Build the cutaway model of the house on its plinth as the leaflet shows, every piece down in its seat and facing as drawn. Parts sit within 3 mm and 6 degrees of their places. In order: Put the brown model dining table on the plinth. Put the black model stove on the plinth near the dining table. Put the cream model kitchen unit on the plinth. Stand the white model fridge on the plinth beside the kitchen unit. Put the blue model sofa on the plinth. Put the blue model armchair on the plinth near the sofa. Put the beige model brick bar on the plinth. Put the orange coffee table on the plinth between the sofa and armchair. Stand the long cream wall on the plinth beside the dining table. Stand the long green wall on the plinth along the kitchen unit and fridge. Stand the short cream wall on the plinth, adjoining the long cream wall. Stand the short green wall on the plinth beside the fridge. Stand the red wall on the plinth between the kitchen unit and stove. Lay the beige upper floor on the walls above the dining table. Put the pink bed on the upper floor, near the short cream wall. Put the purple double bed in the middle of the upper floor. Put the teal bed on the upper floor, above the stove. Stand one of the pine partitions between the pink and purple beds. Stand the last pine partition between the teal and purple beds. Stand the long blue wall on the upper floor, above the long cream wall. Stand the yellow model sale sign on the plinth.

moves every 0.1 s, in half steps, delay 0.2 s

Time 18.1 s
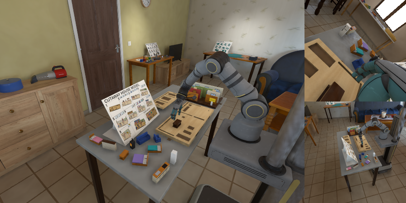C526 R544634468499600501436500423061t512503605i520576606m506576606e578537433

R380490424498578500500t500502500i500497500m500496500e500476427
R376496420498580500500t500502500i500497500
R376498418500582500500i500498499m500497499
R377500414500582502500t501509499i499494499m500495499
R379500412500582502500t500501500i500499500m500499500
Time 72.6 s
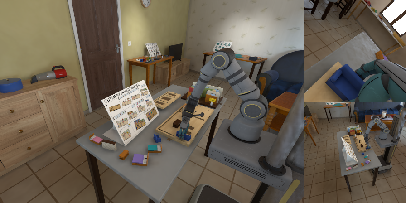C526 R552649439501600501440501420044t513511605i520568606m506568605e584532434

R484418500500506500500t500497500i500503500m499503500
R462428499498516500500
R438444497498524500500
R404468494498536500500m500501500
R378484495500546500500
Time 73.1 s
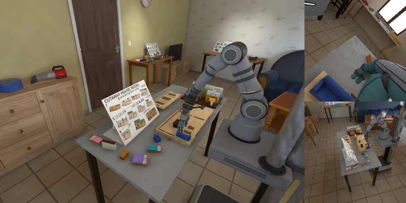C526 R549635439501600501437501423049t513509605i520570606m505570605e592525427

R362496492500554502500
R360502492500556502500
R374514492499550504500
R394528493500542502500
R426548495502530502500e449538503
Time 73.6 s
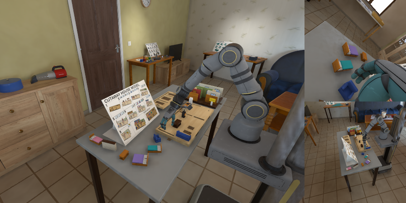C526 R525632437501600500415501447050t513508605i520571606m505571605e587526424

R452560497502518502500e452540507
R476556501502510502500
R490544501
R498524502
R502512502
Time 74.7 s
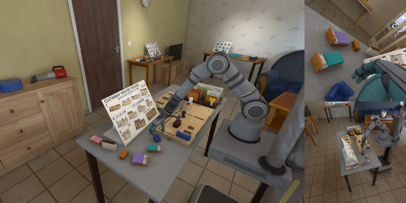C526 R512644437500600500407500463050t513508605i520571606m505571605e576535426

R500556502t500510499i500495499m500495499
R502558502t500501500i500499500m500499500
R502546500t500508499i500495500m500495499
R502526500t500497500i500501500m500501500
hold
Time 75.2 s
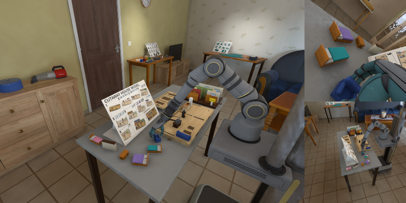C526 R512652437500600500407500462040t513514604i520567605m505567605e573540428

R500502502i500502500
Rt500503500i500497500m500498500
Rt500506500i500491500m500491500
Rt500505500i500489500m500490500
Rt500504500i500495500m500496500
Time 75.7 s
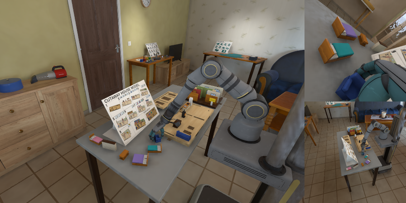C526 R512655437500600500407500462042t513512604i520567605m505567605e572542430

Rt499500500i500501500m500501500
Rt500509498i500498499m500498499
Rt501516496i499493498m500494498
Rt502520495i499490498m500490497
hold
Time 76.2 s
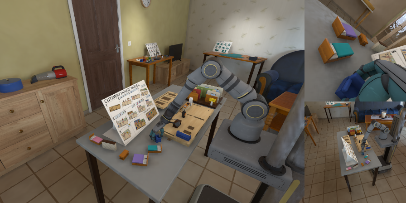C526 R512655437500600500407500462032t513516605i520561605m505561605e572542430

R500492500i499489498m500490497
R500480500t502519495
R500462500
R502448502
R502448502
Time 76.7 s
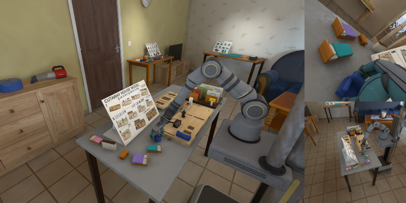C526 R512654437500600500407500462029t513518604i520559605m506559605e572542429

R502458502
R500474500
hold
hold
hold
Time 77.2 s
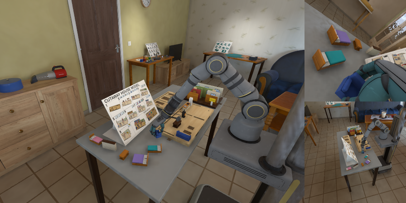C526 R512646437500600500407500462029t513518604i520559605m506559605e576536427

R493490509500506500500
R483476520500512500500
R464452539500526500500
R447428559500540500500
R428402581500558500500
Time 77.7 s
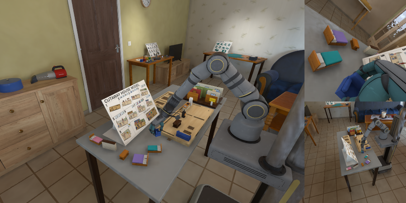C526 R510643438500600500406500465029t513518604i520559605m506559605e576536426

R415384597500572500500
R408378604500582502500
R413388603500588502500
R424412594500594502500e448542428
R442436583502600502500e437562420
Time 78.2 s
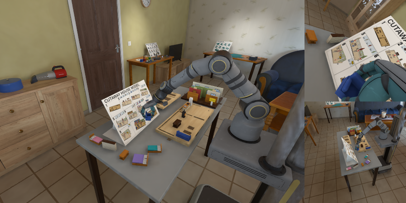C526 R497626453501600500400501502029t513518604i520559605m506559605e576534420

R468462566502604500500
R497478548504606501500
R536490531504604501500t503520495m499491497
R570494520504602503500
R604496511504598503500
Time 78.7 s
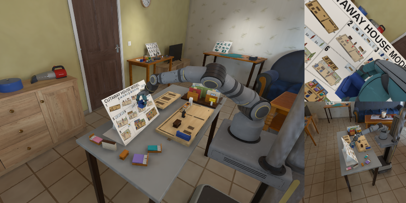C526 R487614469500600498424501565029t513518604i520559605m506559605e565544405

R629498504504592501500e510530404
R648500499502586500500e517524409
R660500495500578498500e524518417
R667502494500574500500
R671506490500570498500
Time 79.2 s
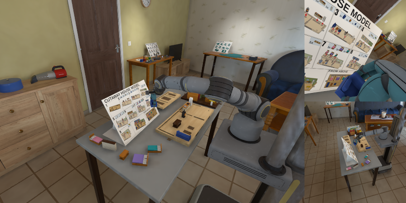C526 R509613471498600501485499599029t514518604i520559605m505559605e564551387

R674520486500566498500
R674540483498564498500
R673570478498560498500
R667594477498558498500e507540463
R649616477498550498500
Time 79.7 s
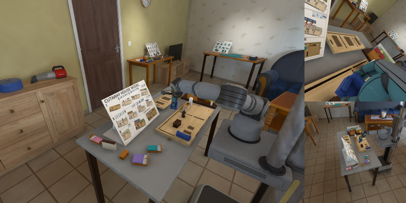C526 R542616468498600502531499595029t514518604i520559605m505559605e570553373

R624626477500542498500
R589620484500530498500
R558606490500520498500
R531578496
R514554498
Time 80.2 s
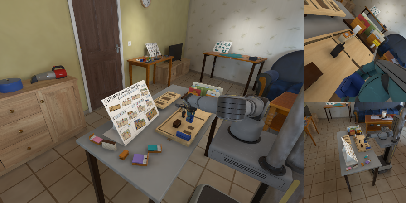C526 R566637464499600502557499582029t514518604i520559605m505559605e570561369

R504528501
hold
R500504502
hold
hold
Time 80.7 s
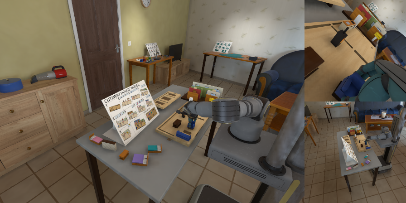C526 R570648463500600502560499580029t514518604i520559605m505559605e567565371

hold
R500500502500498500500
R500504502498494500500
R502506500498492500500
R502508500t501519495
R502508502500496500500
R500508502
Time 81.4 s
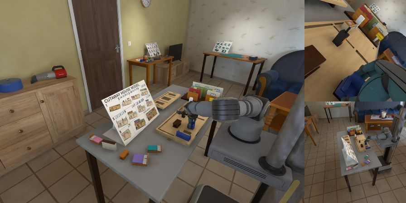C526 R570649463500600501558499581029t514518604i520559605m505559605e567565371

R500506502
R500506502
R502506502
R502506502
R500506502
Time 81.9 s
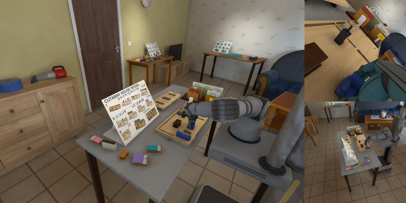C526 R570650463500600501557499582029t514518604i520559605m505559605e567565372

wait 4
Rt500510498i499495499m500496499
Rt500499500i500499500m500499500
Ri500501500m500501500
Rt500499500i500502500m500502500
Rt500499500i500502500m500502500
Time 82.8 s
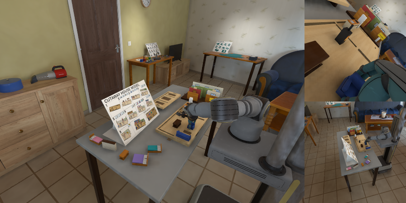C526 R570651463500600501557499582031t514516604i520560606m505560605e566565372

Rt500498500i500503500m500503500
Rt500494500i500506500m500506500
Rt499495500m500505500
Rt499497500
hold
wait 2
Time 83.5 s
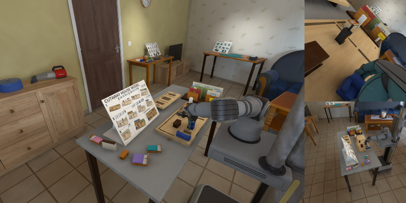C526 R570651463500600501557499582044t513511604i520567606m506567605e566565372

R500490502
R500480502
R500458502
R502438500e521478481
R502424500e525474477
R502420500t500504500i500497500m500497500e525478477
R500434502t500506500i500495500m500495500e521480481
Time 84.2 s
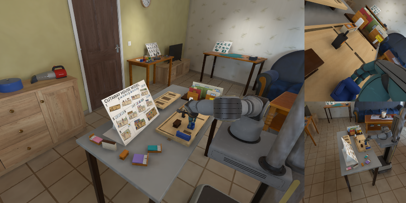C526 R570644463499600501557499582044t513511604i520567606m506567605e568563371

R500452502i500495500
R500474502t500501500i500498500m500498500
Rt500505499i500497499m500498499
Rt500501500i500498500m500498500
Rt500504500i500497500
